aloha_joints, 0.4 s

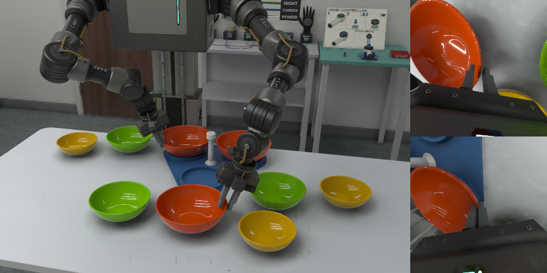R joints 67 1 -120 111 -49 -24 -27, 234 27 66, -21 27 -94, 56 -76 -34, 3. L joints 63 37 -87 60 -57 5 122, 585 309 62, 7 -34 -94, -20 92 -34, 19. Torso joints 836. Base. Camera 1577 423 739, -89 -16 -42, -17 99 0
[1.094, 0.643, -1.512, 1.052, -0.989, 0.086, 2.129, 0.17, 1.166, 0.024, -2.091, 1.932, -0.847, -0.422, -0.469, 0.03, 0.836, 0.000, 0.000, 0.000]

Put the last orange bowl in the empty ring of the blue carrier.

[1.094, 0.641, -1.512, 1.049, -0.989, 0.087, 2.128, 0.00, 1.167, 0.014, -2.092, 1.931, -0.857, -0.426, -0.455, 0.17, 0.836, 0.000, 0.000, 0.000]
